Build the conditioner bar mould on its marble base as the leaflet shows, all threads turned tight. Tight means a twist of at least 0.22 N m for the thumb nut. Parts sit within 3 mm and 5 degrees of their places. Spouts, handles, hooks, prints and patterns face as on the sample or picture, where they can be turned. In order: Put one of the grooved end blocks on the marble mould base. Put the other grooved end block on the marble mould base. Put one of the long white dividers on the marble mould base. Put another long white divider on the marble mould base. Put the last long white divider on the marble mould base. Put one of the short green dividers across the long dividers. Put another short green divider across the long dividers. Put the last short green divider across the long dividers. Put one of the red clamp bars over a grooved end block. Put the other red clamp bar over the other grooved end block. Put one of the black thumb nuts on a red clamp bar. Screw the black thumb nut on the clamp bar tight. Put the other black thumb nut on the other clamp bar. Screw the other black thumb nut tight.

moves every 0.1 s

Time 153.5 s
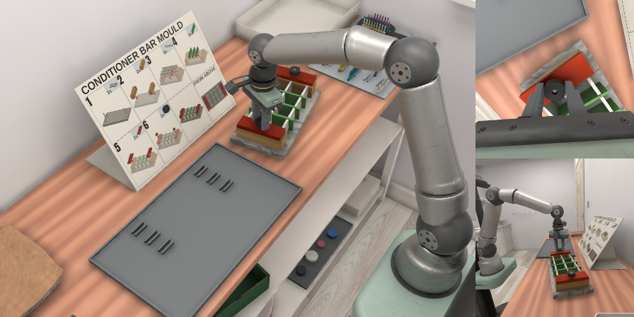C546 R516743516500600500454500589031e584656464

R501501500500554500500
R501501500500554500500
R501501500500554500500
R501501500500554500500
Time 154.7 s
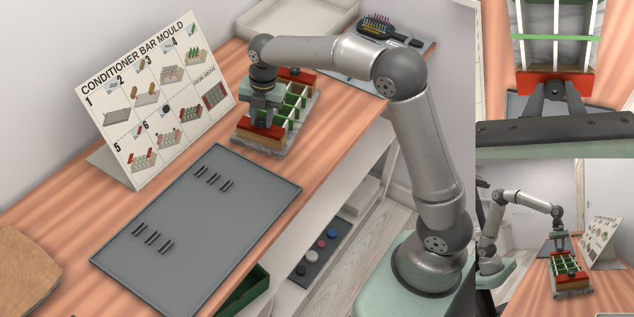C546 R517744516500600500591500459031e577655455

R500501499499554500500
R500501499500554500500
R499501499500554500500
R499501499500554500500
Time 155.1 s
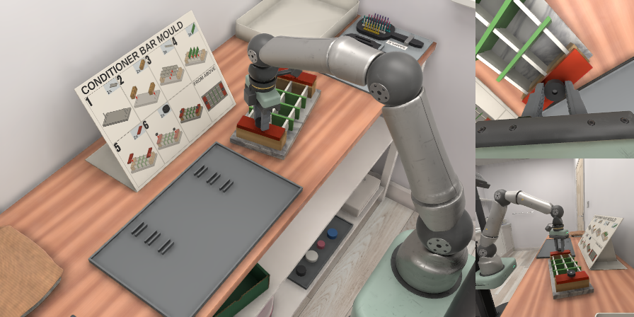C546 R517744516501600500541500409031e574656452

R499501499500554501500
R499501499500554501500
R499500500500550500500
R499500500500531500500
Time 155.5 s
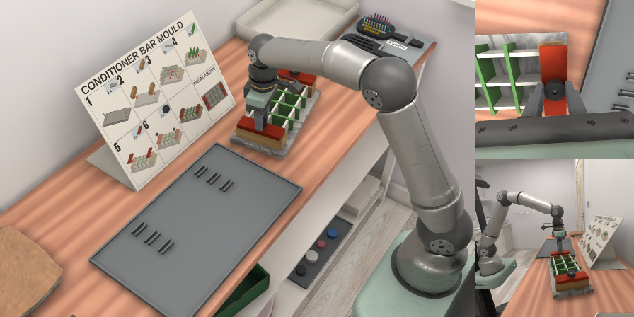C546 R517744516501600500463500407031e571657449

hold
hold
hold
R499500500500500501511
hold
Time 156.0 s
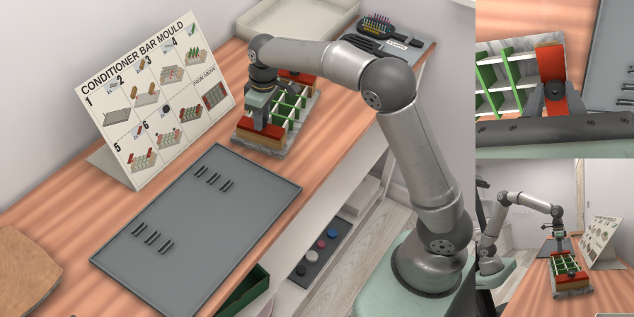C546 R517744516500600500454500411036e570657449

R499500500500499500500
hold
R500500500500488500500
R501500500500468500500
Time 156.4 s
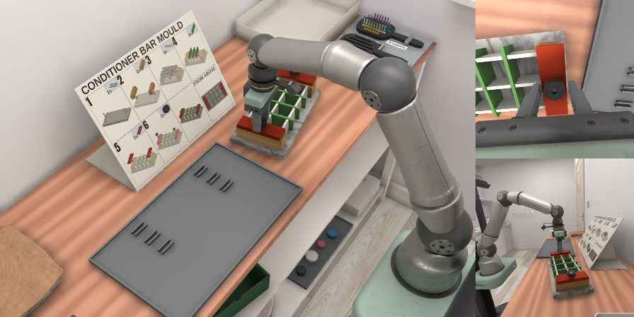C546 R516744516500600500461500408042e571657449

R501500500500454500500
R500500500500450500500
R500500500500449500500
R500500500500449500500
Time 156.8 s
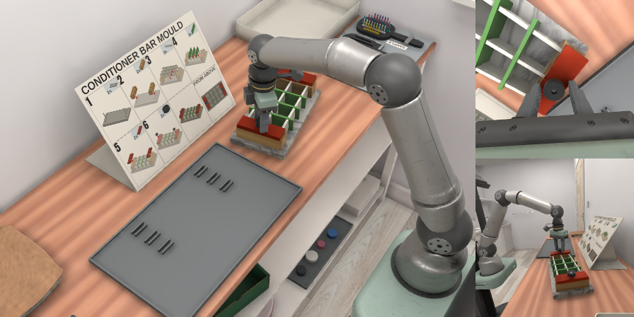C546 R517744516500600500533500406042e574656452

R500500500500450500500
R499500500500450500500
R500500500500449500500
R500500501500449500500
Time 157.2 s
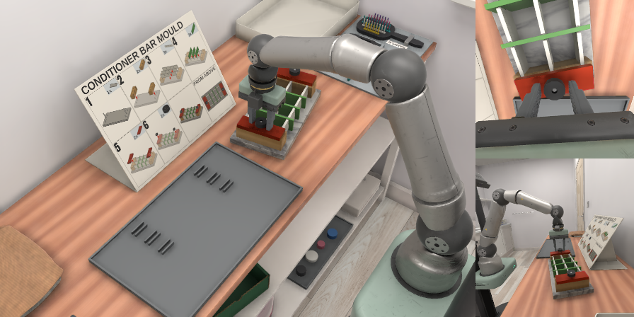C546 R516744516500600501590500456042e576655455

R500500500499450500500
R500500500499450500500
R500500500500449500500
R500500500500449500500
